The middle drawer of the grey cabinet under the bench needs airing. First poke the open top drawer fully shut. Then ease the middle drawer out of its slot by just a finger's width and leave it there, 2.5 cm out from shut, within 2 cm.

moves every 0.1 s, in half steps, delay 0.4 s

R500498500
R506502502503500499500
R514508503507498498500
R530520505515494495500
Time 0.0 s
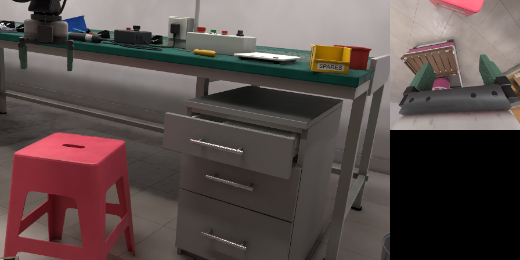C515 R416535499501600500597499525094e411486474

R551534506522492491500
R569546508528490487500
R581552511531488484500
R585554512532488482500
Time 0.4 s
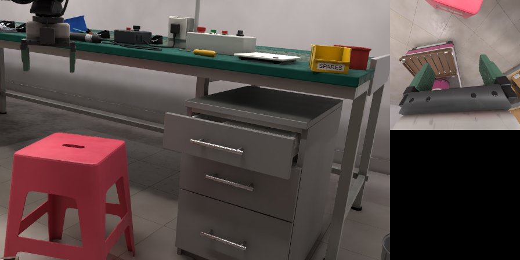C515 R418536499501600503597498526094e412486474

R588556511533488480487
R590556511532488477500
R588554511530486475463
R588554511529486472500
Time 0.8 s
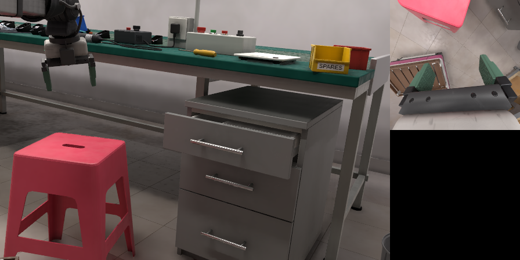C515 R433546501509597523593483531094e420495467

R588554509527488472473
R588554509526488469500
R588552509524490468477
R588552509522490468500
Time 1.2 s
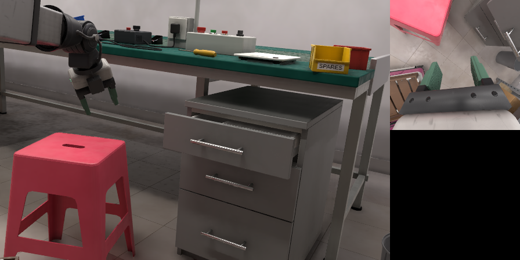C515 R451558503520587545586462534056e431509459

R586552508522490468489
R586552508521490465500
R585552507521492465500
R583550507519494464500
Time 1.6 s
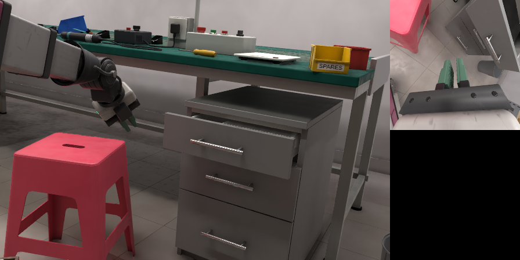C515 R469569505533572562573440532011e441525454

R583548507519494464500
R580546508517494464500
R581544511517494464500
R579538516517496464500
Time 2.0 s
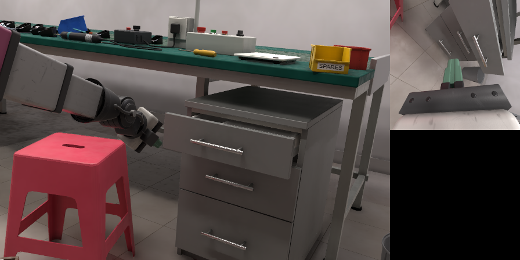C515 R486580507543552574554420525000e452542451

R573530529517496464500
R564520540519496464500
R554510550519496466500
R540504547515496471500
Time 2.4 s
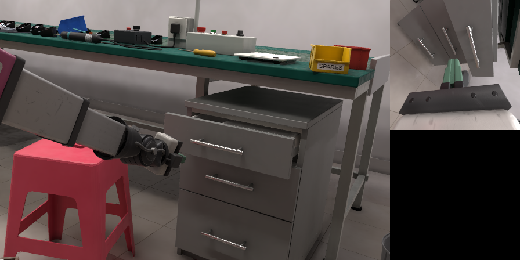C515 R502590509550530581531406516000e464561450

R526498535511498481500
R512496519506498489500
R504496508
R501496503501500498500
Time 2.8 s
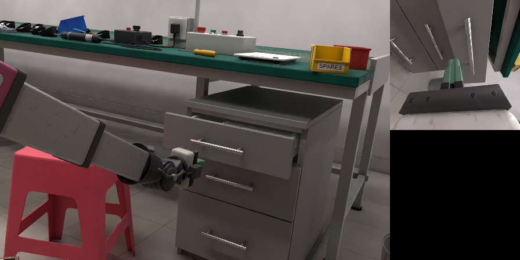C515 R516594518551505586505400503000e478579459

R500496500
hold
R503498503
R510498508
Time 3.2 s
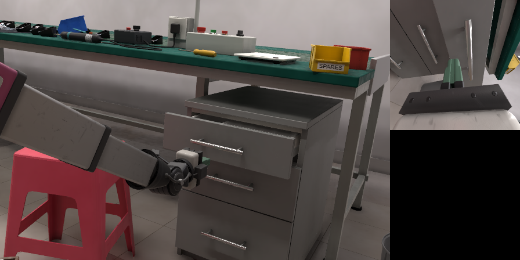C515 R517594521551500586500400500000e480581461

R521496518
R533494531
R539494544
R540496555
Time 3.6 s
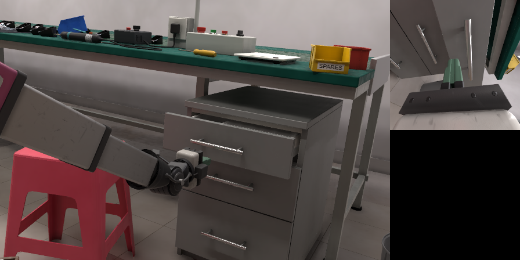C515 R518594521551500586500400500000e480581462

R535498555
R530496551
R528496546
R526498546
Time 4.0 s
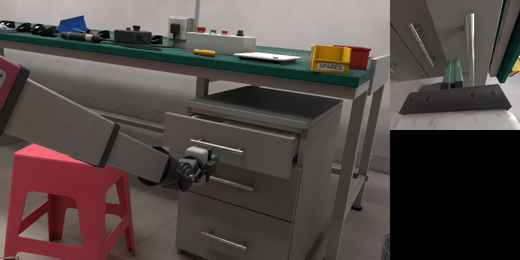C515 R525593528551500586500400500000e486581467

R527498548
R526498546
R526498546
R526498546
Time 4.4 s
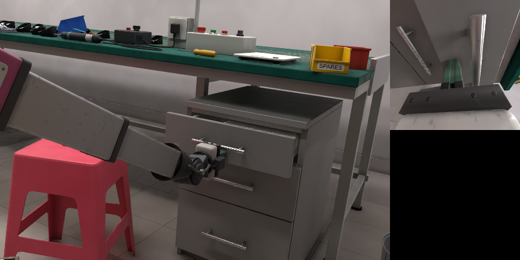C515 R531593539551500586500400500000e493581477

R527498548
R525498548
R524498545
R524498541
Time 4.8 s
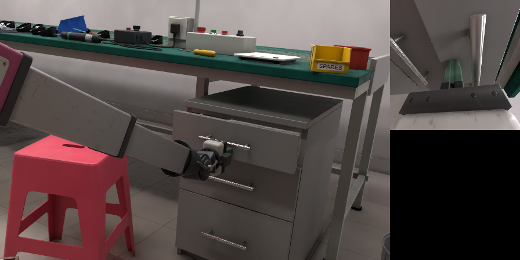C515 R537593549551500586500400500000e499582489

R519498535
R516498527
R510496521
R507496515
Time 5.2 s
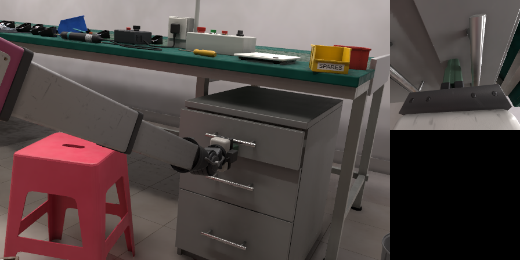C515 R542593557551500586500400500000e503582495

R507496515
hold
hold
hold
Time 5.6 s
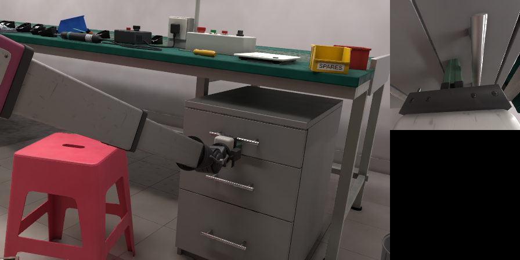C515 R545594561551500586500400500000e507583501

R502496505
R496498494
R482502472
R468510448500500500540
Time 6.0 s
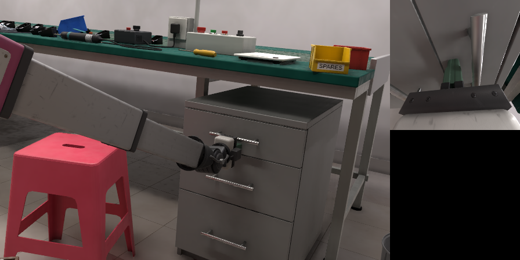C515 R545594561550500586500400500000e507583501

R460524434500500500540
R463540438500500500540
R473562456500500500534
R484576475
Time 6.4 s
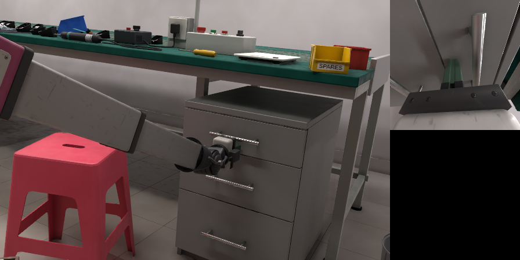C515 R543594558551500586500400500000e506583499

R493586491
R501582503
R512566519
R519546535
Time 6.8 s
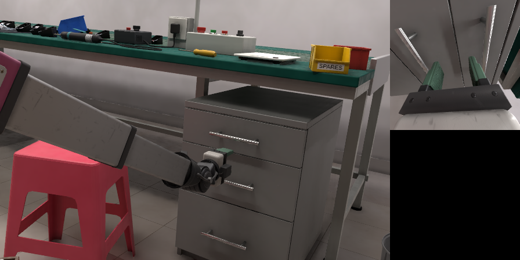C515 R536605547551500586500400500055e499590488

R523526542
R525510543500500500473
R521500535
R514498524
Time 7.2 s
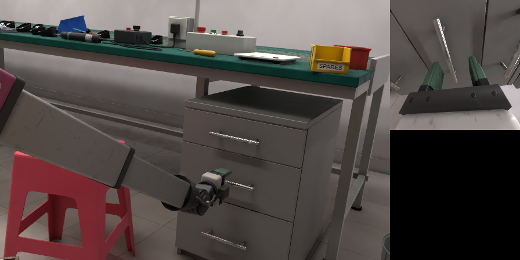C515 R537620549551500586500400500055e499606489

R506496513
hold
hold
R498496499500500500472
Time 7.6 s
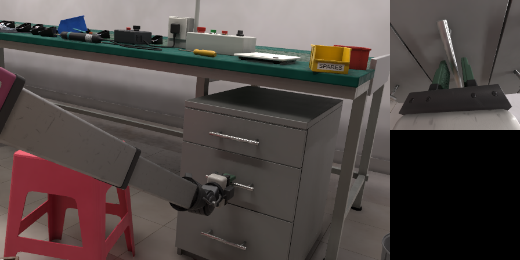C515 R542623557551500586500400500028e504610497

hold
R500498500
R500498500500500500500
hold
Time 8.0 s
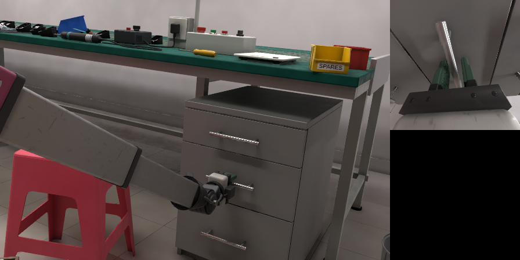C515 R542623558551500586500400500014e505610498

hold
R497498497
R495498492
R490498486
R488498481
R484498475
R482498472
R486498476
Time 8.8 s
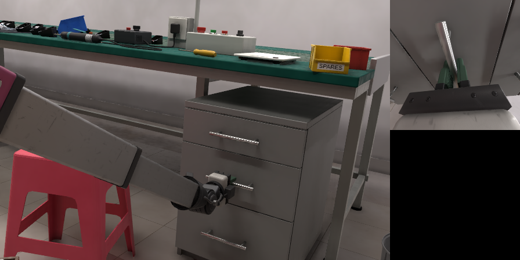C515 R542623558551500586500400500011e505610498

R489498483
R495498492
hold
hold
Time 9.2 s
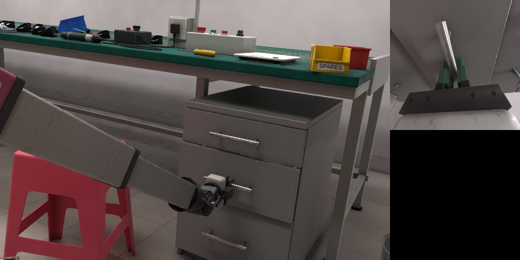C515 R540623554550500586500400500011e503609495

R499498497500500500523
hold
hold
hold
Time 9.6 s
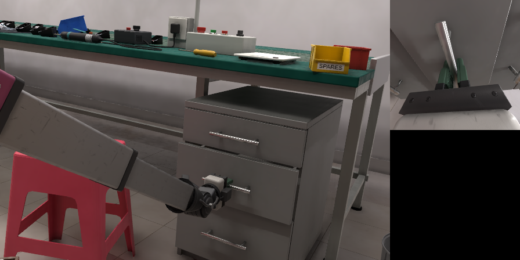C515 R539623552550500586500400500011e502609493

R498496499500500500540
R495496492500500500540
R488496481500500500530
R476496461
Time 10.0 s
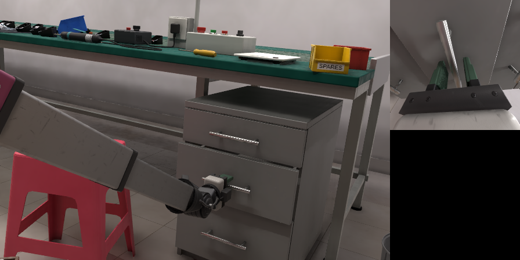C515 R539623552550500586500400500034e502609493

R464494442
R455488424
R450482416
R451482418
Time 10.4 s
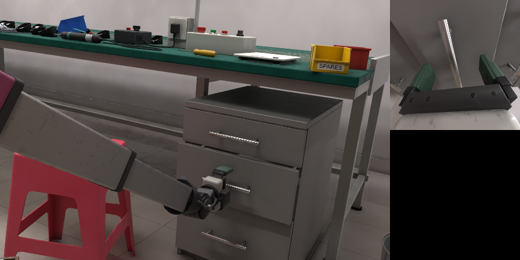C515 R537623548550500586500400500094e500609489

R457484431
R470486453
R483490470
R492496486
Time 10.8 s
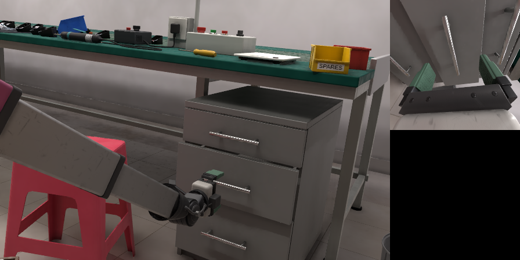C515 R528621534550500586500400500094e493607477

hold
hold
hold
hold
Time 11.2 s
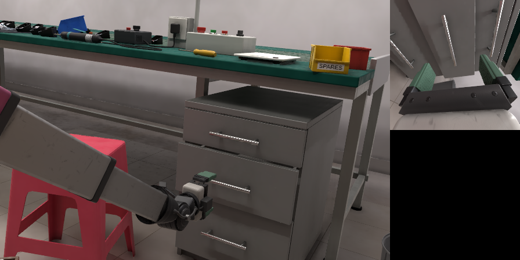C515 R523619524550500586500400500094e486604466

hold
R498494499
hold
hold
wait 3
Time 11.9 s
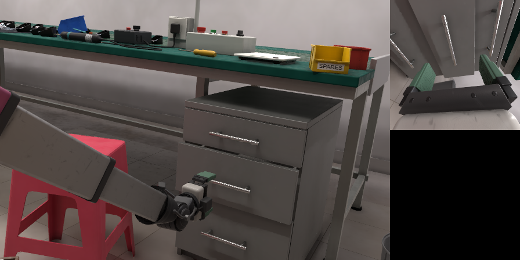C515 R523618524550500586500400500094e486604466

hold
hold
hold
hold
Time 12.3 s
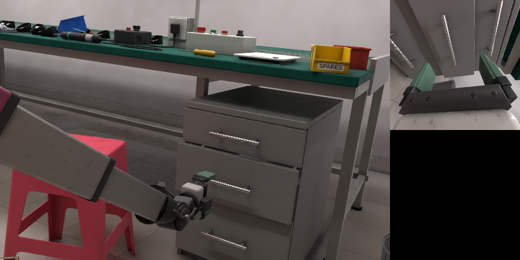C515 R523618524550500586500400500094e486604466

hold
hold
hold
hold
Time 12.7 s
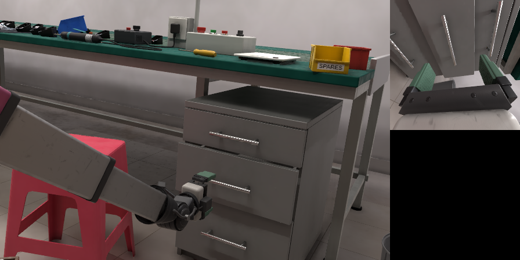C515 R523618524550500586500400500094e486604466

done
